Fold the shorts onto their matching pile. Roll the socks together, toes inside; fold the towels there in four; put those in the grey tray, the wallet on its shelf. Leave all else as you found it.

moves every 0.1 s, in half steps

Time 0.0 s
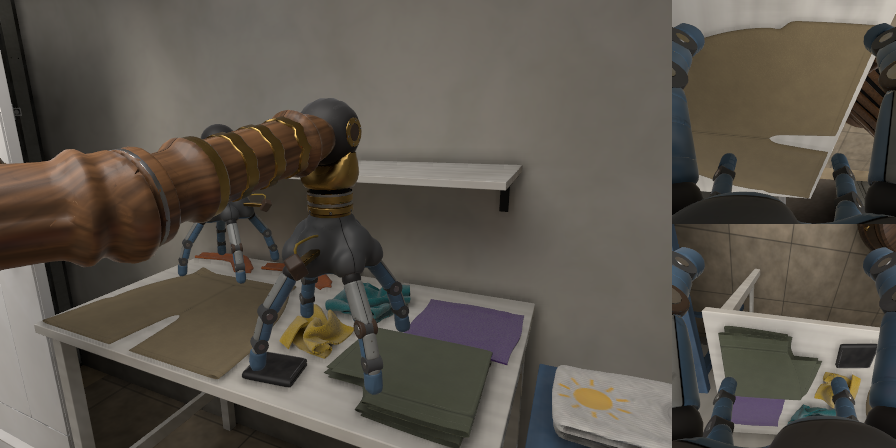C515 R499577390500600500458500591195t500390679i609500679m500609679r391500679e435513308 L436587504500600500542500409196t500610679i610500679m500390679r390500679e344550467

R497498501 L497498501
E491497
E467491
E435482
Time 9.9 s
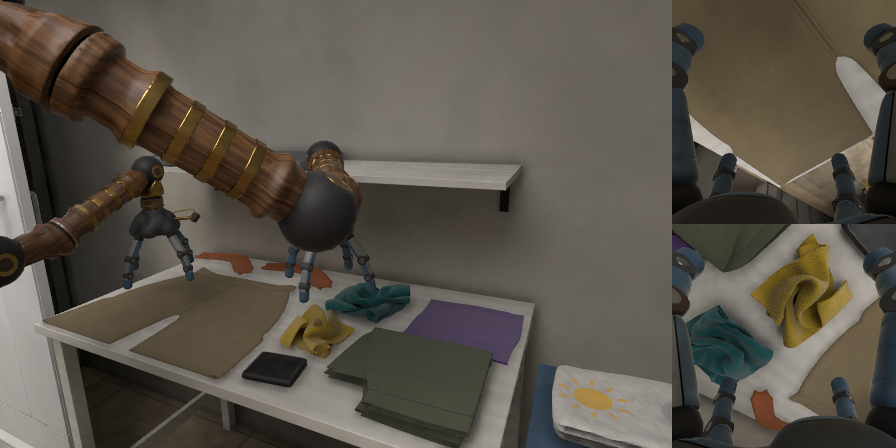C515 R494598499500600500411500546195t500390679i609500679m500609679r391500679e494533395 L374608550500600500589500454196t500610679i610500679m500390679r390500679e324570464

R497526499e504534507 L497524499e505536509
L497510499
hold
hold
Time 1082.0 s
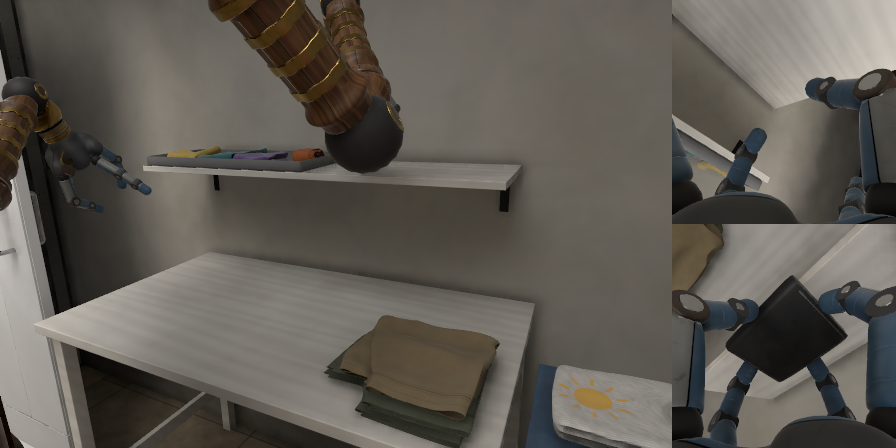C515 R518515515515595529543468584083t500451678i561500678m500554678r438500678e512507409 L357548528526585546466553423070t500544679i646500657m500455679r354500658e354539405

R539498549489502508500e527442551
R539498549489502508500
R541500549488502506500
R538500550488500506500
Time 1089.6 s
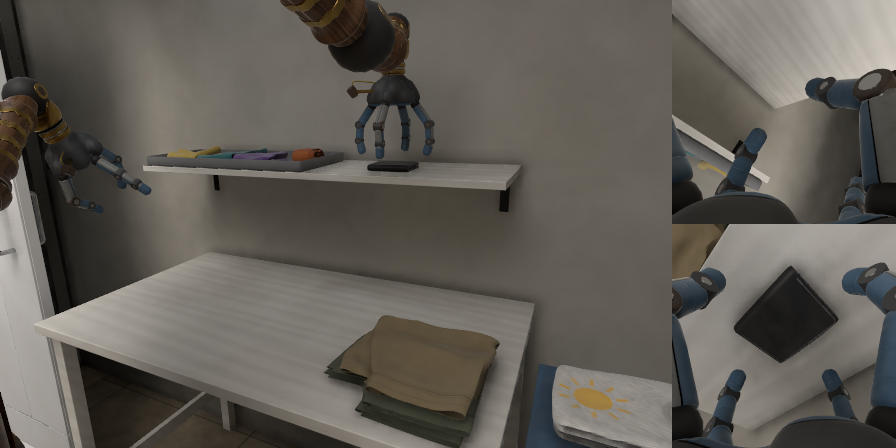C515 R538524543500600502547498588158t500411679i589500679m500588679r411500679e512471441 L357548528527585546466553423070t500544679i646500657m500455679r354500658e354539405

R494442489505498497500
R492448475511498494500
R489454461514500493500
R485462449514500493500
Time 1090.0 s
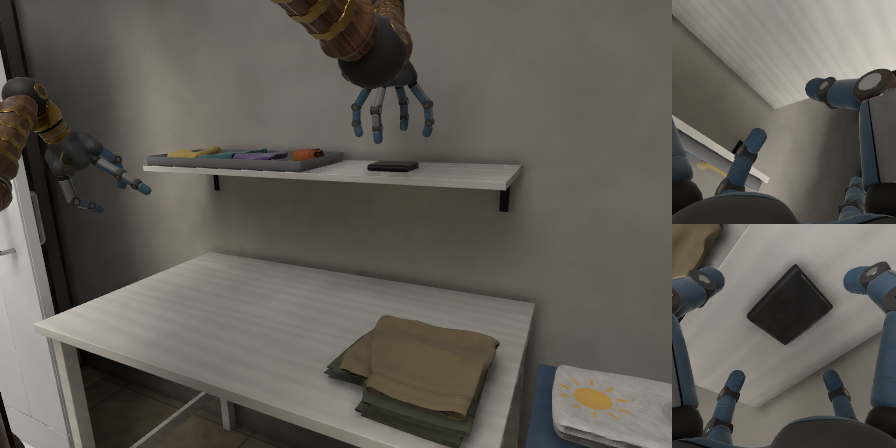C515 R536513538505599511546488588159t500410679i589500679m500589679r411500679e516478434 L357548528527585546466553423070t500544679i646500657m500455679r354500658e354539405

R485470445514500493500
R482476444512500494500e512548449
R481482442511500494500e510544450
R482488439511500494500
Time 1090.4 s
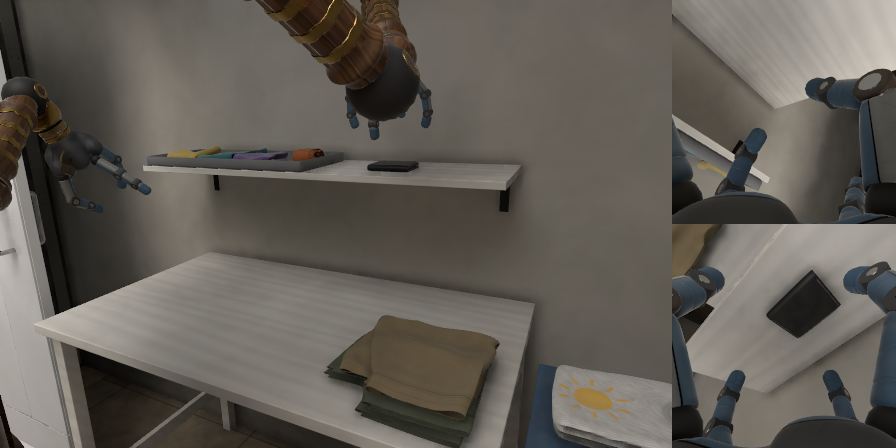C515 R533508525511597522545475586159t500410679i589500679m500589679r411500679e519491422 L357548528527584546466553423070t500544679i646500657m500455679r354500658e354539405

R482496439512500494500
R481500438511500494500
R481504438509500495500
R482506439508500498500
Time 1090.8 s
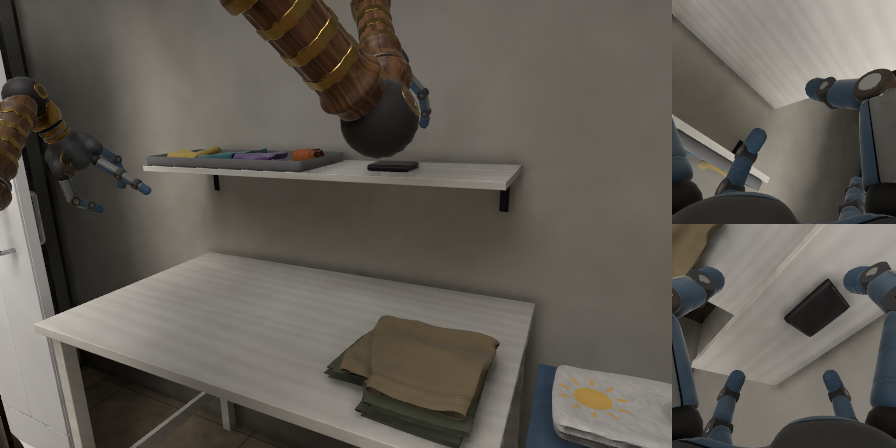C515 R530508512515594531544465583159t500410679i589500679m500589679r411500679e517503409 L357548528527585546466553423070t500544679i646500657m500455679r354500658e353539405

R484506439508500498500
R484506439507500496500
R484508439507500496500
R482510439507500496500e475540448
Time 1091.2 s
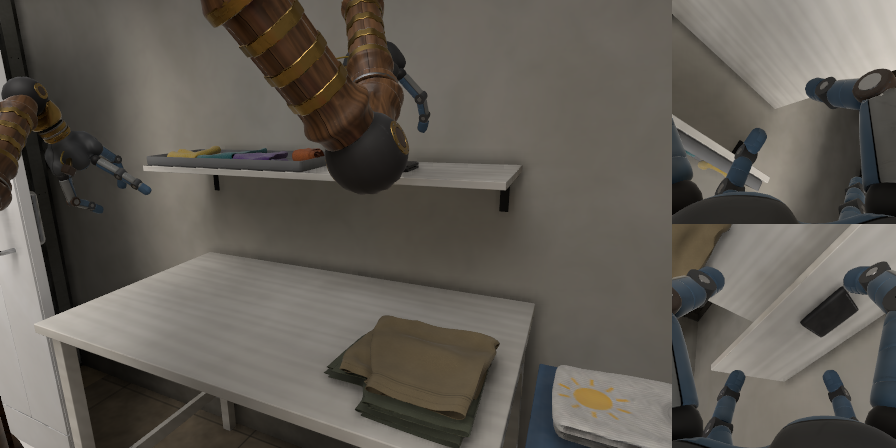C515 R527509499518591538543458580159t500410679i589500679m500589679r411500679e511514397 L357548528527585546466553423070t500544679i646500657m500455679r354500658e353539405

R484510439509500495500e471540445
R484510439509500495500
R485512440507500496500
R483512441507500496500
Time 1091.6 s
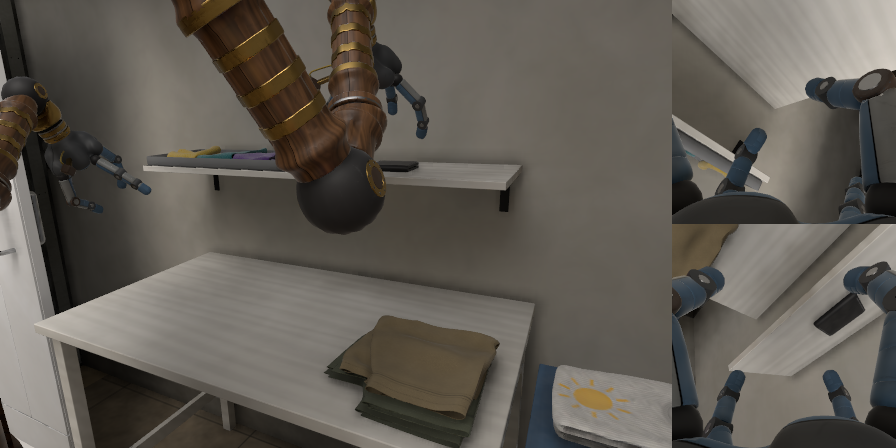C515 R523512486521587544541451577159t500410679i589500679m500589679r411500679e503524385 L357548528527584546466553423070t500544679i646500657m500455679r354500658e353539406

R485514440507500496500
R486518442
R485522445501500502500
R486526447
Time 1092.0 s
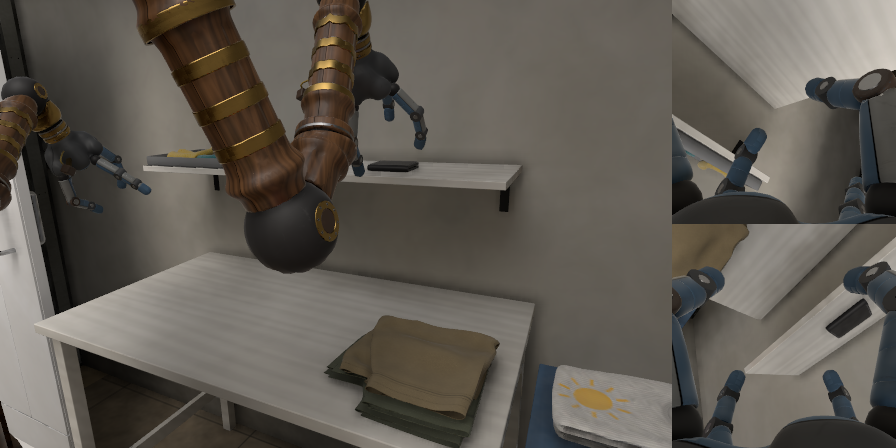C515 R521515476521585547540448575159t500410679i589500679m500589679r411500679e488532375 L357548528527585546466553423070t500544679i646500657m500455679r354500658e353539406

R488530447
R488534450
R488538452500502500500
R488540455
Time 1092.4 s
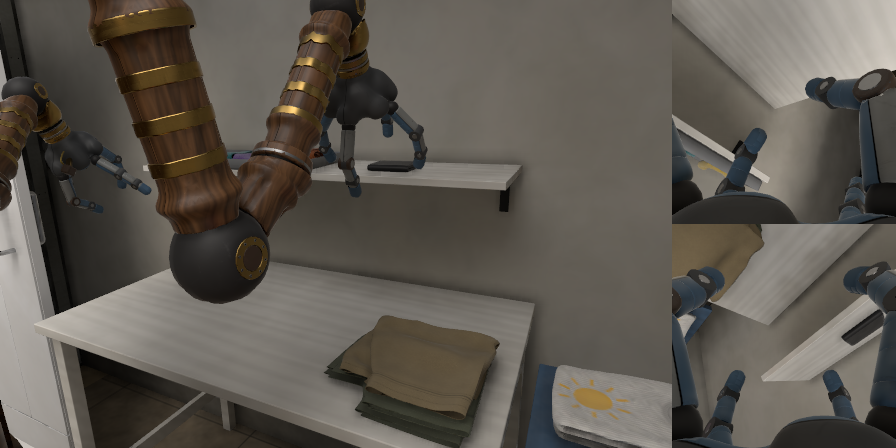C515 R518524463521585548541448575159t500410679i589500679m500589679r411500679e468538368 L357548528526585546466553423070t500544679i646500657m500455679r354500658e353539406

R489542456500500500500
R489544458
R490546460
R491546462e402494502
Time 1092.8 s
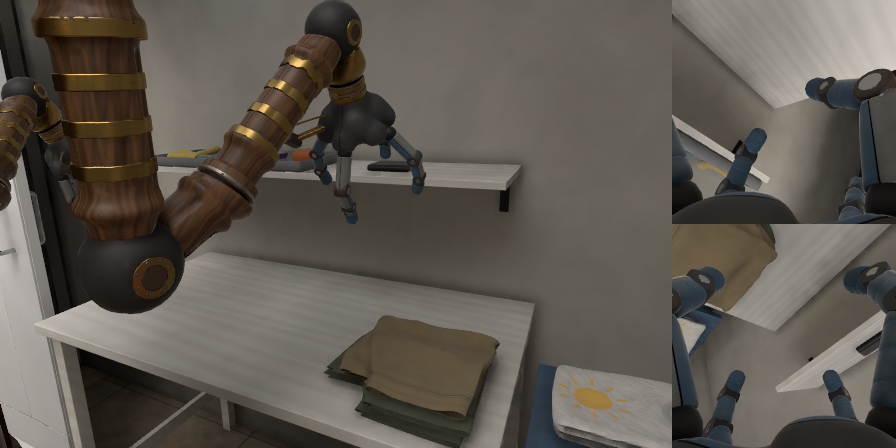C515 R516534455520585549540448575159t500410679i589500679m500589679r411500679e444539366 L357548528527585546466553423070t500544679i646500657m500455679r354500658e353539406

R491546462
R493542465500502500500
R494536471
R497528477500500500500
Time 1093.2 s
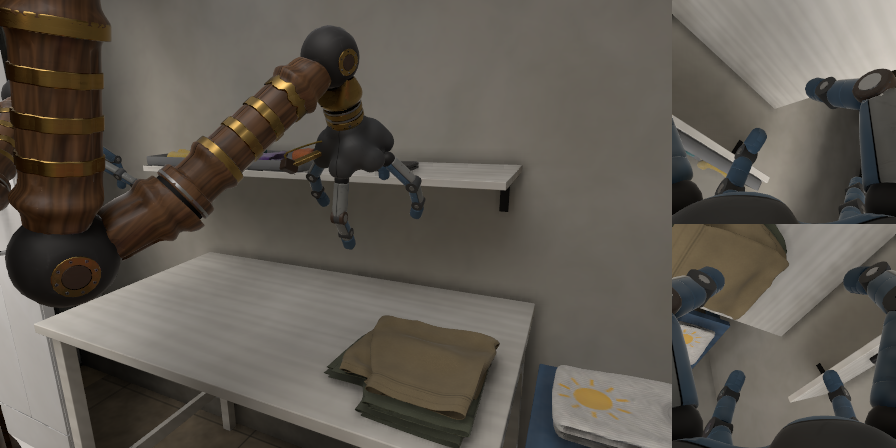C515 R515543448520585549541447575159t500410679i589500679m500589679r411500679e426537366 L356548528527585546466553423070t500544679i646500657m500455679r354500658e353539406

R498520483
R500510491
hold
hold
hold
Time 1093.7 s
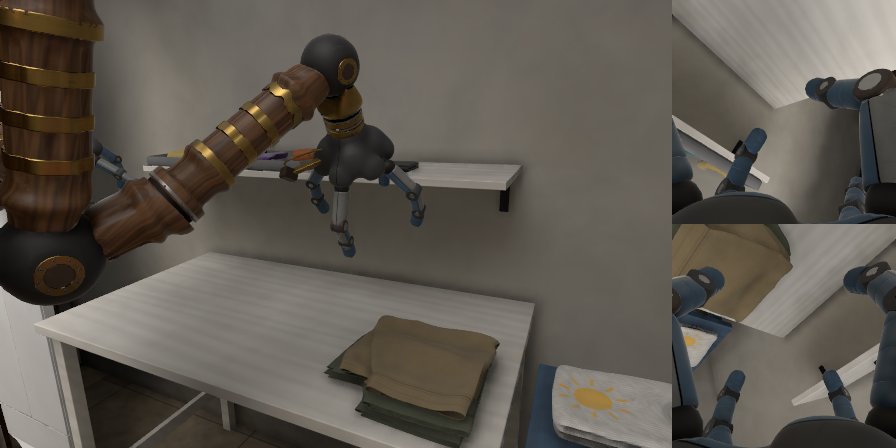C515 R515545447520585549541447575159t500410679i589500679m500589679r411500679e423536366 L357548528527585546466553423070t500544679i646500657m500455679r354500658e353539406

hold
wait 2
R502498499
hold
R499500498
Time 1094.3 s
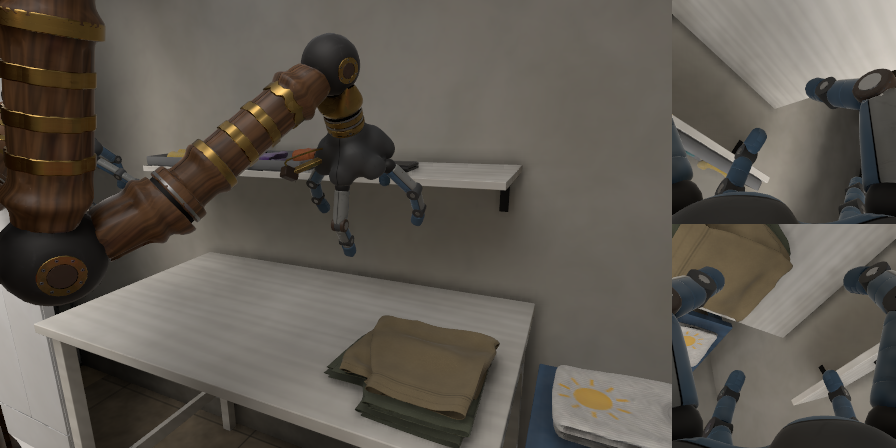C515 R515545447520585549541448575159t500410679i589500679m500589679r411500679e423536366 L357548528527585546466553423070t500544679i646500657m500455679r354500658e353539406

hold
R500500496t500499500i501500500m500501500r499500500 Lt500503500m500497500
R502502490t500494500i507500500m500507500r493500500 L496500493t500509500m500491500
R502504483t500488500i512500500m500512500r488500500 L492502489t500514500m500486500
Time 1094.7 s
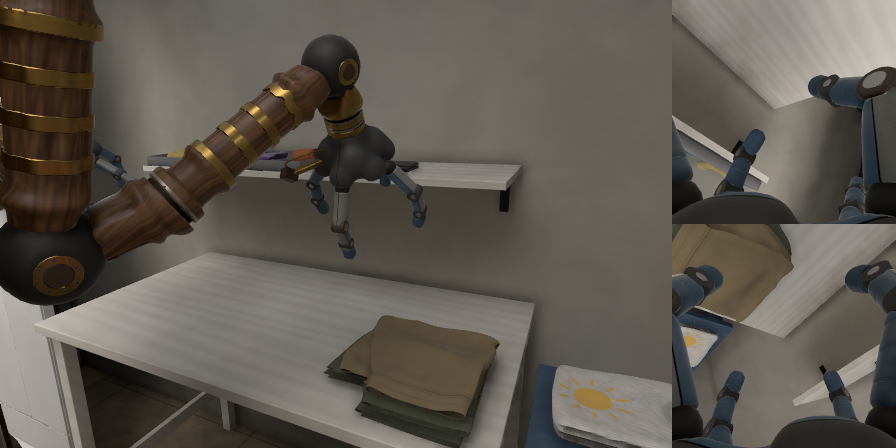C515 R515545446520585549541448575163t500409679i591500679m500591679r409500679e423536366 L356548528527585546466553423076t500548679i646500657m500452679r354500658e353539405

R506506472t500486500i516500500m500516500r484500500 L487506484t500516500m500483500
R507508465t500489501i514500500m500514500r486500500 L485508481t500517500m500482500
R508510464t500493501 L484508479t500517500m500482500
R508510464t500495500i503500500m500503500 L484508479t500517500m500482500
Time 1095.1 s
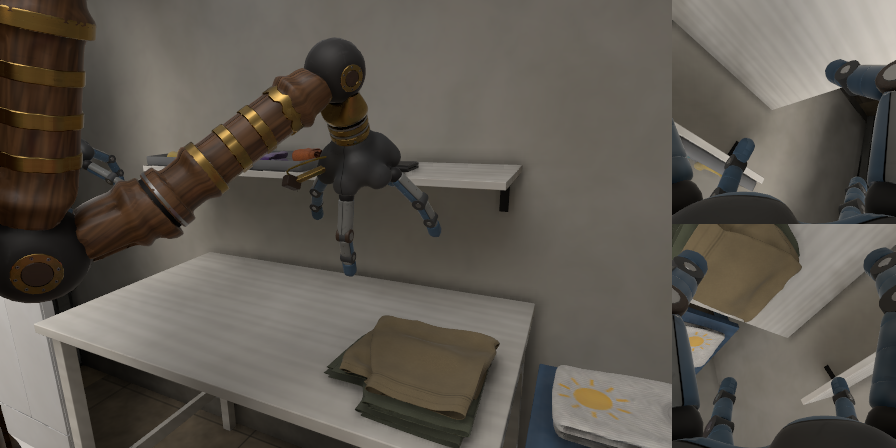C515 R517548439520585549540447575195t500392680i610500679m500610679r390500679e419535366 L353550524527584547466553423124t500572679i646500657m500429679r354500658e356538401

R508510464 L484510479t500517500m500482500
R508510464t500499499e483494507 L484510479t500517500m500482500
R508510464 L484508479501502502500t500517500m500482500
R507510462 L483510480t500517500m500482499
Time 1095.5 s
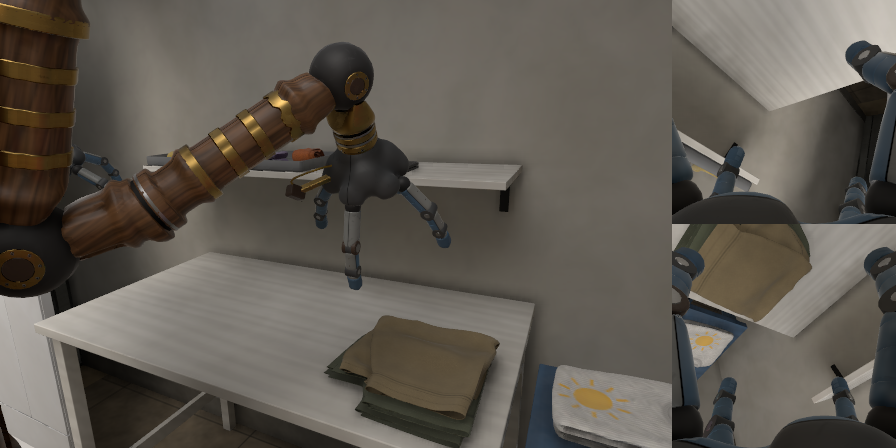C515 R519550432520585549541447575195t500390679i610500679m500610679r390500679e415534366 L350552520527584547465553423163t500592679i646500657m500409680r354500658e358537397

R506510463 L483510480t500518500m500482499
R507512465500502500500 L484508479t500510500m500487499
R508512464 L484508479t500507500m500493500
R508510464 L484508479
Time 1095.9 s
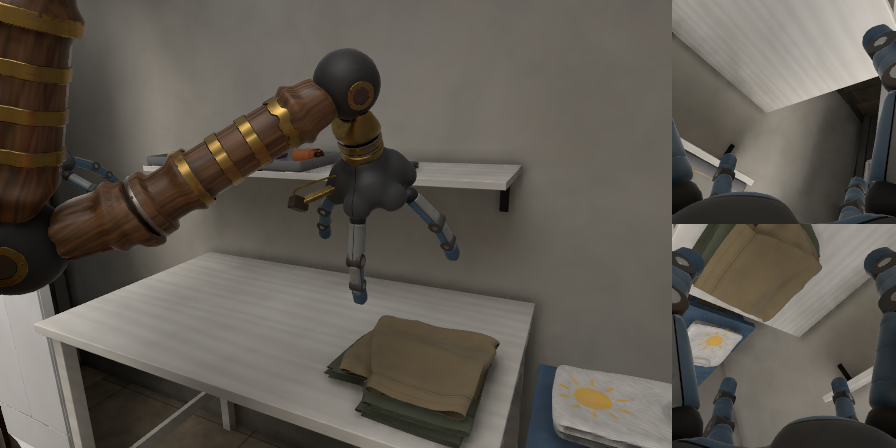C515 R521553424521585549541447574195t500390679i610500679m500610679r390500679e413533366 L346555515527584547464554423196t500610679i646500657m500390679r354500658e360536393

R508510464 L483508480t500501500
R507510465 L485510481
R506508468 L486508482
R506508472 L487506484
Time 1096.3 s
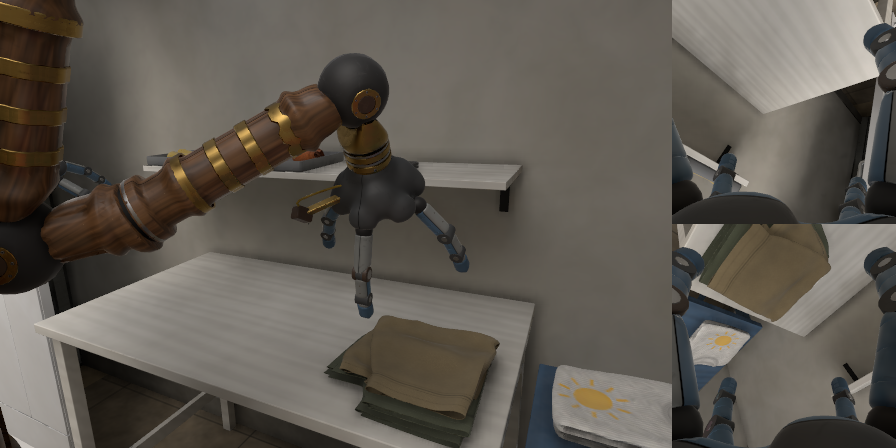C515 R522555417521585549541447574195t500390679i610500679m500610679r390500679e412533366 L343557512527584547464554423196t500610679i646500657m500390679r354500658e362535390

R504506478 L491504487
R502504486 L493504490498502501500
R500502491 L495502494
L498500496500500500500
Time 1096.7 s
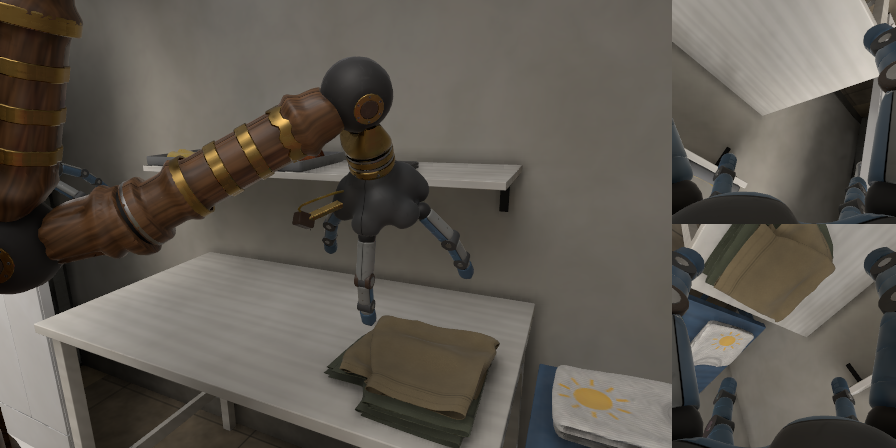C515 R523556414521585549541447574195t500390679i610500679m500610679r390500679e412532366 L342558510527585546463553423196t500610679i646500657m500390679r354500658e362535389

R499498498
hold
hold
hold
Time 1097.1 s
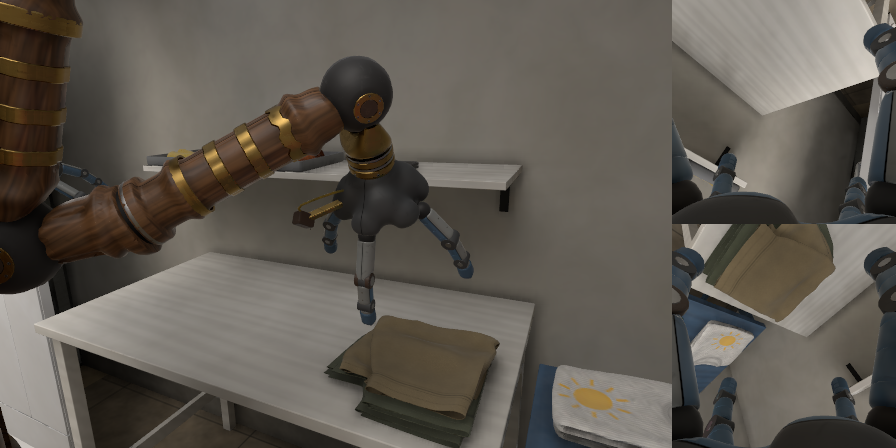C515 R523556414521585549541447574195t500390679i610500679m500610679r390500679e412532366 L342558510527585546464553423196t500610679i646500657m500390679r354500658e363535389

hold
hold
hold
hold
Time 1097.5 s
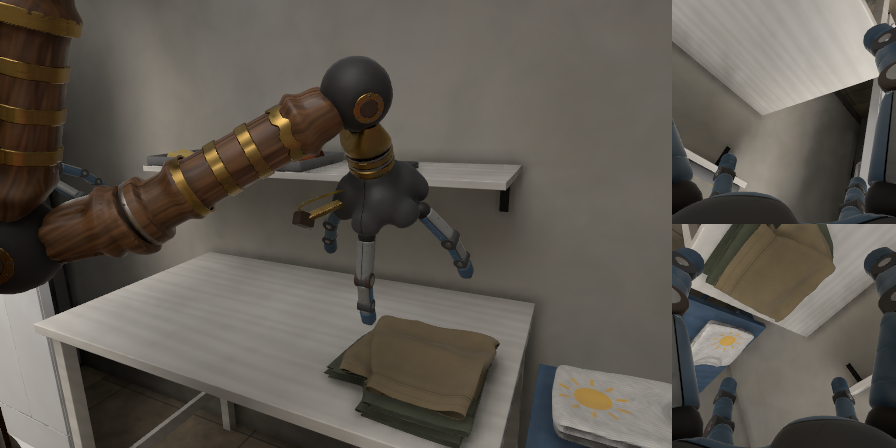C515 R523556414521585549541447574195t500390679i610500679m500610679r390500679e412532366 L342558510527585546464553423196t500610679i646500657m500390679r354500658e363535389

hold
hold
hold
hold
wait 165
done
